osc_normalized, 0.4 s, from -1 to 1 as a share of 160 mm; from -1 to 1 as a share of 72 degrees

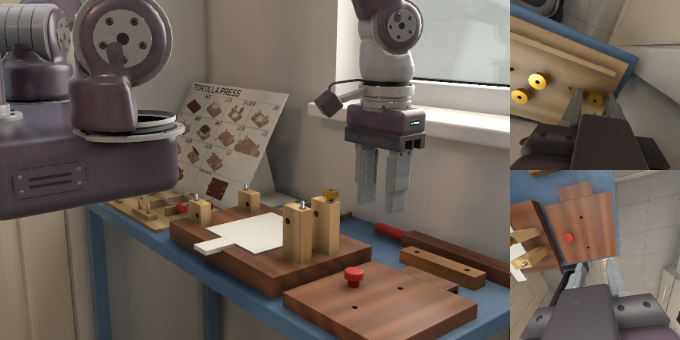R 352 -325 189, -1 0 -100, 1 -100 0, 40. L 346 571 22, -1 0 -100, -19 98 0, 42. Base. Camera -213 -820 409, 57 79 -24, 81 -59 -1

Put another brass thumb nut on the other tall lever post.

[0.000, 0.000, 0.000, 0.000, 0.000, 0.000, 0.16, -0.004, -0.001, 0.001, 0.004, 0.000, -0.003, 0.81, 0.000, 0.000, 0.000]
